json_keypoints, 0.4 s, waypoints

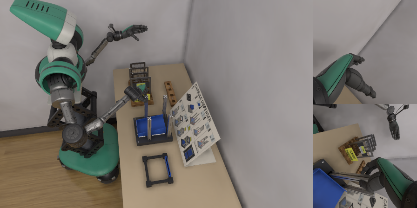R 454 -219 227, 53 5 -84, -8 100 0, 15, tips 16 30 124, 24 61 125, 6 60 125, -10 43 56, -22 41 51. L 499 252 374, 80 -59 -5, -58 -76 -29, 96, tips 15 12 123, 21 -106 124, 4 -106 125, -13 -107 122, -28 -104 102. Base. Camera 332 -1114 1209, 14 65 -75, 98 -18 3
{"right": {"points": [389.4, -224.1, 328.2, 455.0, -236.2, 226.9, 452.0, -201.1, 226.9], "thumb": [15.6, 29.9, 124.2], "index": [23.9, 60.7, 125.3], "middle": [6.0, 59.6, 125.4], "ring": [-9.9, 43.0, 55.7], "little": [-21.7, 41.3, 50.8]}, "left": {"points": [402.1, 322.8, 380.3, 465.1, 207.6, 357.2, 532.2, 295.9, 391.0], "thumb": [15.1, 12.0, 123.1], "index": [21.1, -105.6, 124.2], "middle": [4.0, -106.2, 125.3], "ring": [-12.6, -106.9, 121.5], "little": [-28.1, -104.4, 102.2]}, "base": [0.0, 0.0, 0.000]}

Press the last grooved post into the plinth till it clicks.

{"right": {"points": [386.9, -223.5, 324.5, 452.7, -229.0, 223.8, 451.2, -208.6, 223.8], "thumb": [16.6, 41.6, 121.1], "index": [22.9, 54.7, 123.5], "middle": [6.2, 54.4, 123.2], "ring": [-10.1, 43.3, 55.6], "little": [-21.0, 40.5, 51.5]}, "left": {"points": [402.0, 322.8, 380.3, 465.0, 207.6, 357.3, 532.1, 296.0, 391.0]}}
